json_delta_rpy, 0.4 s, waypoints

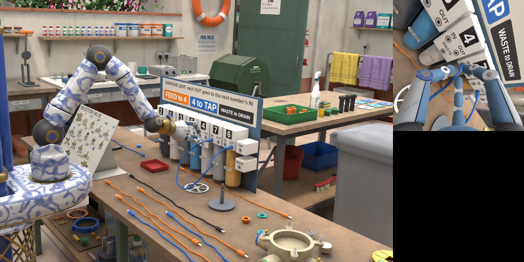R 660 -133 231, 94 6 -35, 23 -85 47, 18, tips 0 -17 146, 15 9 147, -15 9 146. Base. Camera -481 -1533 741, 61 75 -26, 78 -62 4

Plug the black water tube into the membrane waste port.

{"arm": {"position": {"x": -114.0, "y": 83.6, "z": -10.9}, "rotation": {"roll": -0.4, "pitch": 5.1, "yaw": 28.0}, "thumb": {"thumb_x": 0.0, "thumb_y": 0.2, "thumb_z": -0.1}, "index": {"index_x": 0.3, "index_y": -0.4, "index_z": 0.3}, "middle": {"middle_x": 0.2, "middle_y": -0.1, "middle_z": 0.7}}, "base": {"forward": 0.1, "left": 0.0, "turn_left": 0.0}}
